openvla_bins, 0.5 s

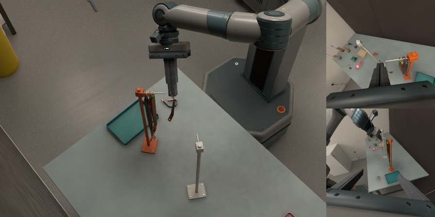R -188 -402 1580, 48 85 20, -87 48 8, 128. L 33 -54 1437, 8 95 29, -93 -2 36, 2. Camera 2474, -5 -49 -87

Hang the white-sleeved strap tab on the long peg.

128 128 128 128 128 128 255 117 127 130 128 128 128 0
